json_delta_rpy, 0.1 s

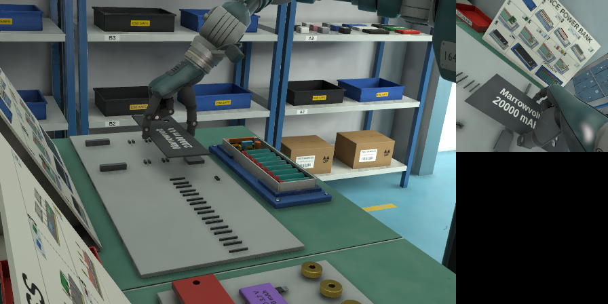R 633 -196 73, 2 0 -100, 100 -1 2, 53, tips 15 1 125, 15 93 126, 6 45 63, -10 41 57, -22 41 51. Base. Camera 987 770 419, -42 -84 -35, -90 43 7

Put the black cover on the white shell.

{"arm": {"position": {"x": -20.1, "y": 10.3, "z": -0.4}, "rotation": {"roll": 0.1, "pitch": 0.0, "yaw": 0.2}, "grip": 0.39}}
